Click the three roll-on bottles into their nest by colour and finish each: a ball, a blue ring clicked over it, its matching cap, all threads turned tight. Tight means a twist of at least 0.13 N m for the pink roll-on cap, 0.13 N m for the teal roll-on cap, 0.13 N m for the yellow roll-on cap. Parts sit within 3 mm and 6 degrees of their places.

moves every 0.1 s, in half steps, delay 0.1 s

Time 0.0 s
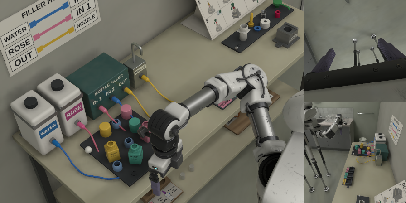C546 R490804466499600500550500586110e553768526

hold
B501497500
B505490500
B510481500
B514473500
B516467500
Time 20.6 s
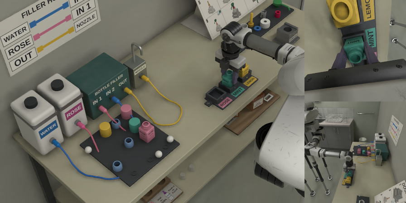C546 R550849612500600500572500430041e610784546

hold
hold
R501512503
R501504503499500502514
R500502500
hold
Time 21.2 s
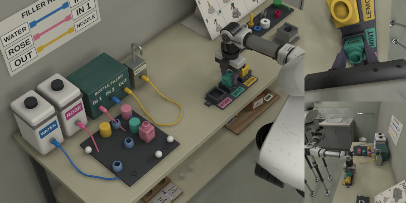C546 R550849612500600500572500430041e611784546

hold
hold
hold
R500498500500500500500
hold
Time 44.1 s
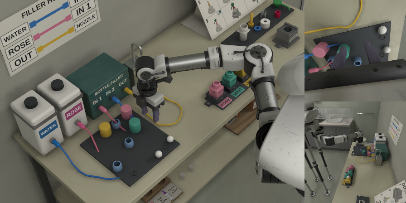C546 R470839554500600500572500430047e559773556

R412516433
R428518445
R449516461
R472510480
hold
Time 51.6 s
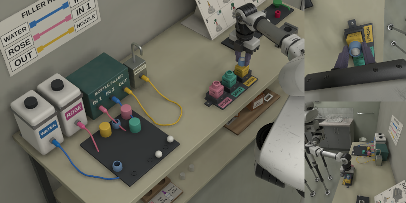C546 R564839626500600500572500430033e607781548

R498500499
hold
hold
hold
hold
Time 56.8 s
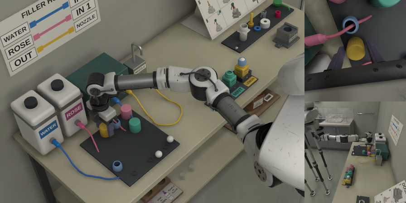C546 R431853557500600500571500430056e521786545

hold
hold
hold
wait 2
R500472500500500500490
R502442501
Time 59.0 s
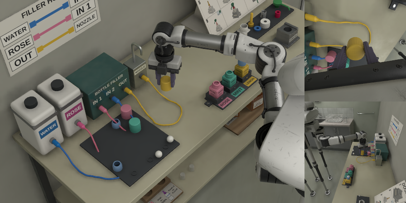C546 R495826590499600500597501476040e578772555

R597494552500474500500
R598494550500474500500
R600494551500474500500
R599494553500474500500
R599496553500474500500
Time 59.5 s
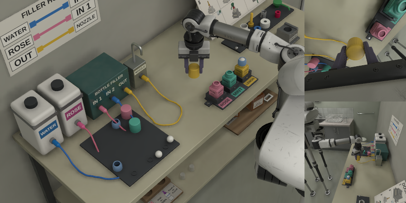C546 R521825603499600500600501499040e594774551

R597496552501474498500
R598498550501474498500
R598498550500476500500
R600500551500478500500
R598504550501484498500
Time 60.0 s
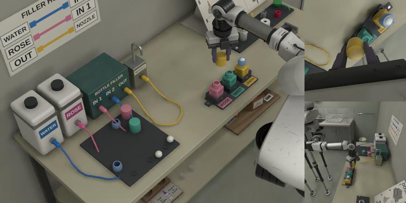C546 R547824617499600500598501522040e604775548

R594508550501490498500
R576516541500494500500
R554520527
R526514514
hold
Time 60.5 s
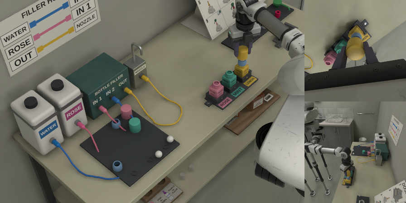C546 R564827626499600500596501527040e607778547

hold
R498500499
R500502500
R499508502
R498516503
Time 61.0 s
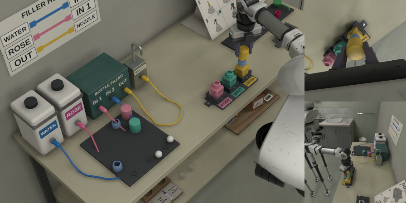C546 R564828626500600500596500527040e607778547

R496520502
R497524501
R500532500
R502538501
R500534500
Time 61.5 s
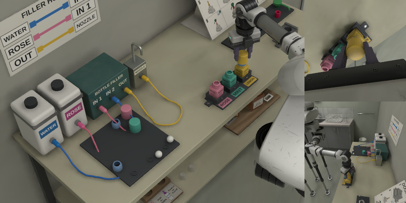C546 R564836626499600500596501527040e607782547

R500524500500508500500
R500512500500546500500
R500506500500586500500
R500506500500608500500
R500506500500614500500
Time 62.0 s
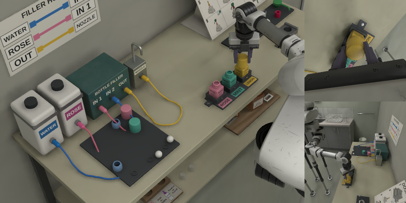C546 R564838626500600500597500476040e607782547

R500506500500614500500
R499506502500614500500
R499506502500614500500
R500506500500614500500
R500504500500614500500
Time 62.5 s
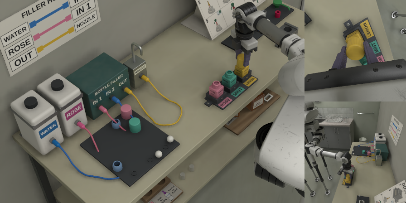C546 R564838626500600500530500405040e607781547

R499504502500614500500
R499504502500614500500
R499504502500614500500
R499504502500614500500
R499504502500614500500
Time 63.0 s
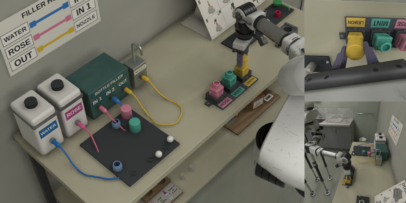C546 R564838626500600500434500425040e607779547

R499504502499614502500
R499502502499614502500
R499502502500614500500
R499502502500614500500
R499502502499614502500
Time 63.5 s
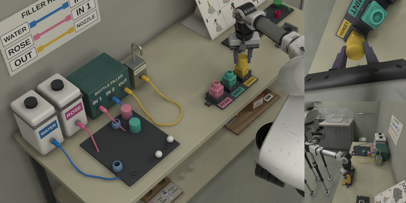C546 R564839626500600500401500517040e607777547

R499502502499614502500
R499502502500614500500
R499500502502614501500e499496502
R499500502501614503500
R499500502501614503500
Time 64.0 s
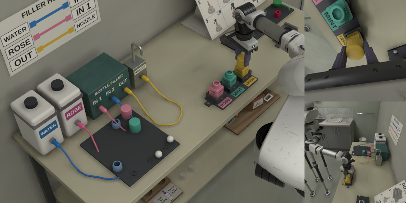C546 R564839626500600500464500593040e606775547

R499500502502614501500
R499500502502612501500
R499500502501612503500
R499498502502606501500
R499498502502568501500
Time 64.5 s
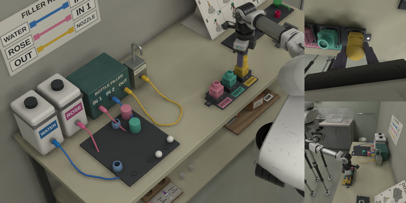C546 R564839626500600500559500580040e605772546

hold
R499498502502504501500
hold
hold
R499498502502500501511
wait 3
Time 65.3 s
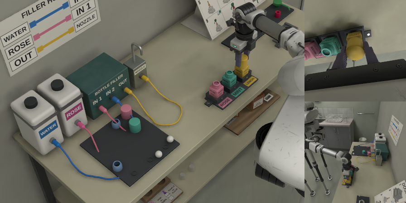C546 R564839626500600500568500573040e605771546

hold
hold
R500500500500492500500
R500500500500456500500
R500502500500418500500
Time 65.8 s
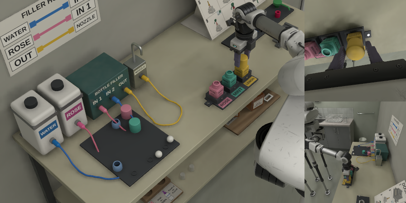C546 R563839626500600500564500577051e605771546

R502502501500396500500
R500502500500392500500
R500500500500392500500
R501500498501394498500
R500500500500394500500
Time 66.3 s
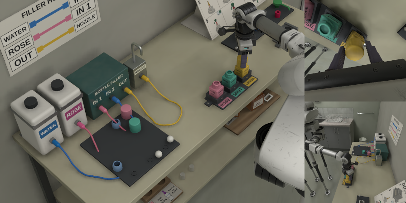C546 R564839626500600500477500597051e606774547

R500500500500392500500
R500502500500392500500
R500500500502392501500
R500500500502392501500
R500502500501392498500
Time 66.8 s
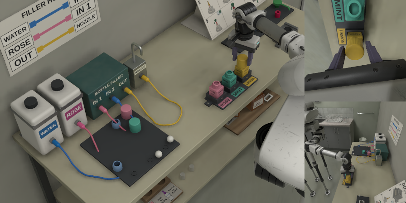C546 R564839626499600500406499535051e607777547

R498502499500394500500
R498500499500394500500
R503500499500392500500
R500500500500392500500
R500500500500392500500
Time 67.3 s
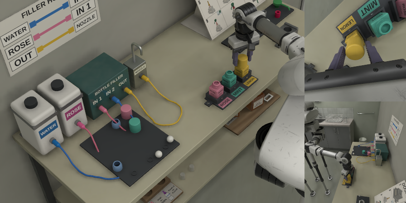C546 R564839626500600500418500442051e607779547

R500500500502392501500
R500500500502392501500
R500500500500400500500
R500500500500436500500
R500500500500476500500
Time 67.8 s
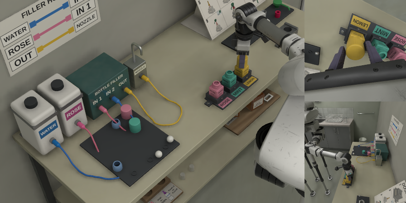C546 R564839626500600500497500400051e607781547

hold
R500500500500500500486
hold
hold
hold
hold
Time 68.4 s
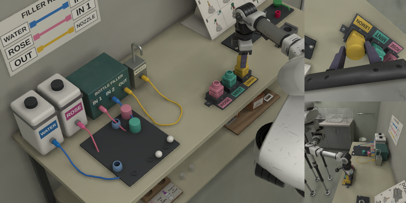C546 R564839626500600500502500400041e607781547

hold
R500500500500508500500
R500500500500546500495
R500500500500588500500
R500500500498610499500
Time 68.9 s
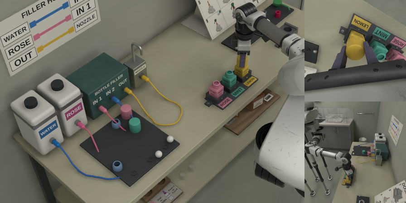C546 R564839626500600500470500405041e607780547

R500500500498614499500
R500500500500614500500
R500500500500614500500
R500500500499614502500
R499500502499614502500
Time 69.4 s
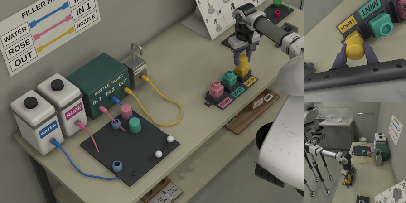C546 R564839626500600501403500477041e607778547

R499500502499614502500
R499500502499614502500e496496502
R499500502499614502500
R499500502499614502500
R499500502499614502500
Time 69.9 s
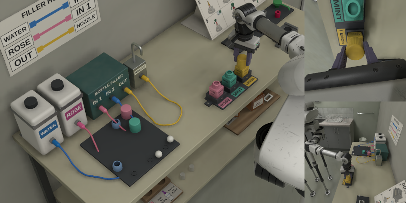C546 R564839626501600500430500572041e606776547

R499498502501614503500
R499498502501614503500
R499498502501614503500
R498498503501616503500e501498498
R498498503502612501500
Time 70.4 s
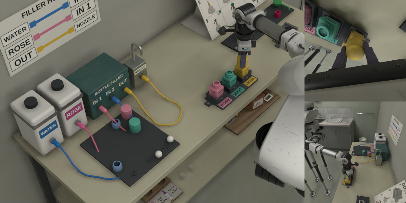C546 R564840626500600499526501596041e605773547

R498498503502590501500
R498498503502564501500
R499498502502540501500
hold
R503498499
